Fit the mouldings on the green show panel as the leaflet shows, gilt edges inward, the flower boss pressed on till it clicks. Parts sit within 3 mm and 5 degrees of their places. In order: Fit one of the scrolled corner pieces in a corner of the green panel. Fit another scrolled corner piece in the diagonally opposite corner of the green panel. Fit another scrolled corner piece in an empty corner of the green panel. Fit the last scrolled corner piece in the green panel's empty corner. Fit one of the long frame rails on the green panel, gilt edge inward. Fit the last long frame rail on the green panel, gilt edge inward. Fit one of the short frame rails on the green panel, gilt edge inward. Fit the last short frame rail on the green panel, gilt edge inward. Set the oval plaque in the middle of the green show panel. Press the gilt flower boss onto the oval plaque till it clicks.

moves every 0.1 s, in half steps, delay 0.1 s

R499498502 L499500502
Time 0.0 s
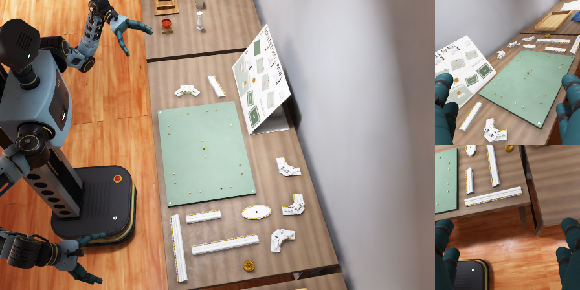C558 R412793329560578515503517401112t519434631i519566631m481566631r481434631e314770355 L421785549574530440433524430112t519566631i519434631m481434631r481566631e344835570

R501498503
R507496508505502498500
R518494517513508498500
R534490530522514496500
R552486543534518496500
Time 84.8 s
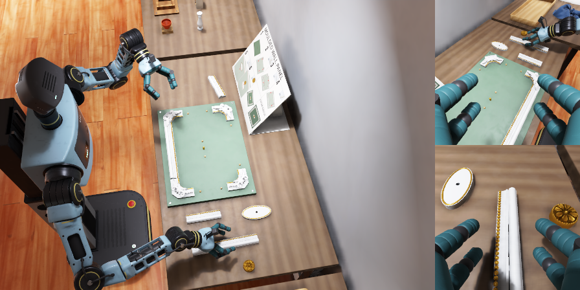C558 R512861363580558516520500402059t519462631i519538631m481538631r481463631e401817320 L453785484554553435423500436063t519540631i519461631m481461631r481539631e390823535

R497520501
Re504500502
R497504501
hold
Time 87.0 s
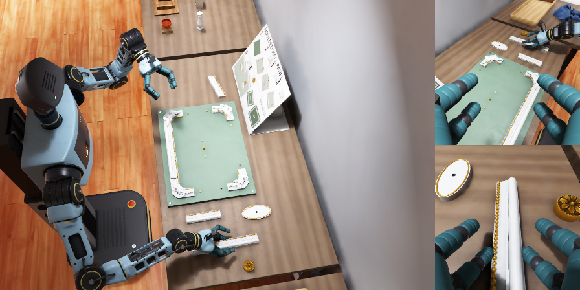C558 R512863363580558516520500402059t519462631i519538631m481523632r481476632e401817320 L453785484554553435423500436063t519540631i519461631m481461631r481539631e389823535

R497442501
R500432500500496500500
R503432499500494500500
R505440498500486500500
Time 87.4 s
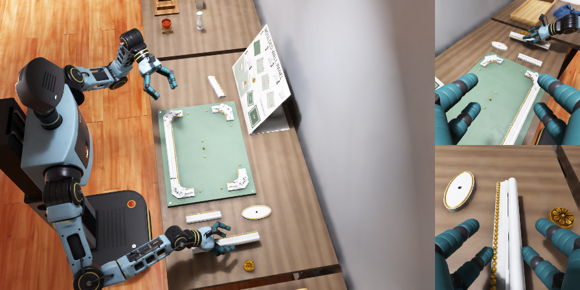C558 R512854363580558517521500402059t519462631i519538631m481523632r481476632e402812317 L453785484554553435423500436063t519540631i519461631m481461631r481539631e389823535

R506454497500478500500
R501472494500468500500
R495486493501462498500
R482494491501458498500
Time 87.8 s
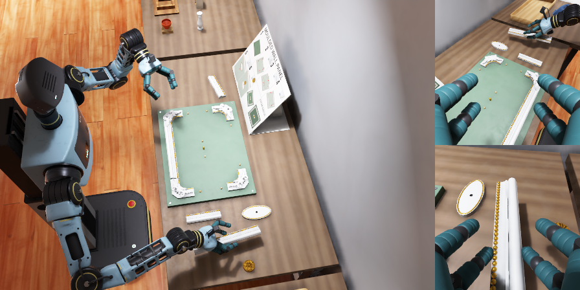C558 R513848363576558529536500407059t519462631i519538631m481523632r481476632e404803313 L453785484554553435423500436063t519540631i519461631m481461631r481539631e389823535

R469496490501458498500
R453496491500458500500
R438496492500458500500
R421498494500456500500
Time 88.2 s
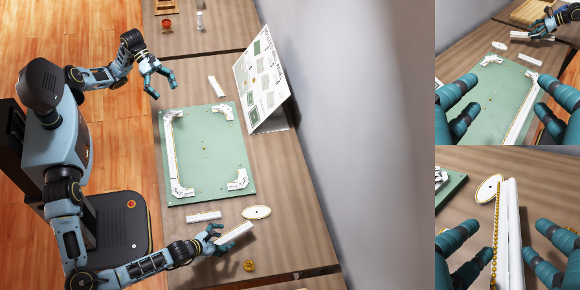C558 R506848362567558546557500418059t519462631i519538631m481523632r481476632e402793309 L453785484554553435423500436063t519540631i519461631m481461631r481539631e389823535

R410498499501456498500
R404498505501460498500e488406489 Le499500502
R406498506501464498500e485414494
R405496504500468500500e472438494
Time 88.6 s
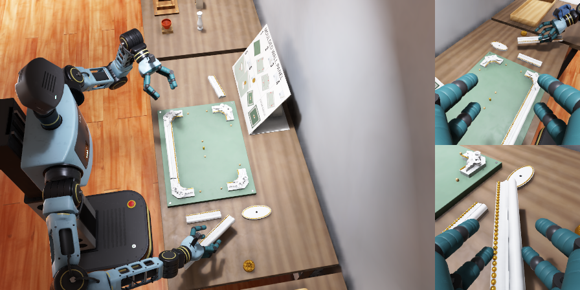C558 R492848363555558560574499433059t519462631i519538631m481523632r481476632e399778307 L453785484554553435423500436063t519540631i519461631m481461631r481539631e389823535

R398498500500470500500e455460492
R395498501502470501500e448476491
R408500503502476501500e452486492
R429500505502480501500e466492495
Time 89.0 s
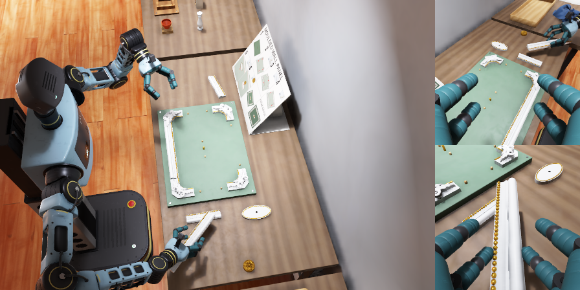C558 R476848362545558568584499445059t519462631i519538631m481523632r481476632e391772305 L453785484554553435423500436063t519540631i519461631m481461631r481539631e389822535

R458502507e479498498
hold
R491500504
hold
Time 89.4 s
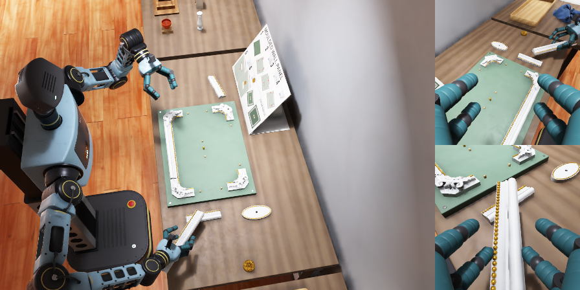C558 R471848363541558571586500450059t519462631i519538631m481523632r481476632e389772305 L453785484554553435423500436063t519540631i519461631m481461631r481539631e390823535

hold
hold
R497498501 B501500503
B505501511
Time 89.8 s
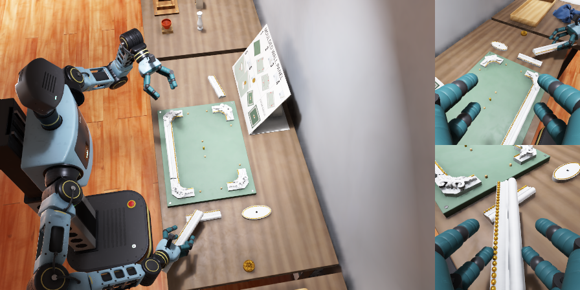C558 R471848363541557571587500450059t519462631i519538631m481523632r481476632e389772305 L453785484555553435424500436063t519540631i519461631m481461631r481539631e389823535

B511501523
B517502536
B522502548
B526503557
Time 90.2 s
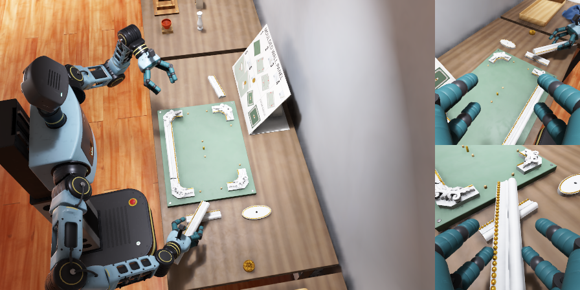C558 R483848377534557575591500459059t519462631i519538631m481523632r481476632e408772311 L453785496561553441430500428063t519540631i519461631m481461631r481539631e385823540

B530504564
B533505570
B534505575
B535505577
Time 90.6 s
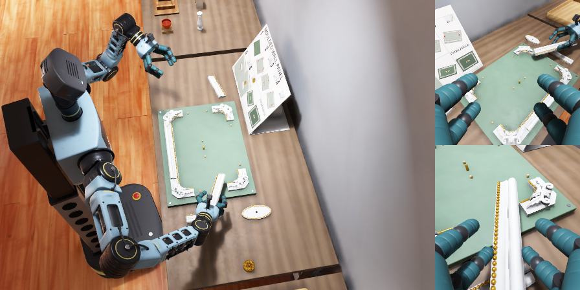C558 R504848410517558580598500479059t519462631i519538631m481523632r481476632e444772330 L450785520572553455447500415063t519540631i519461631m481461631r481539631e374823549

B535505577
B534505574
B532504569
B529504563
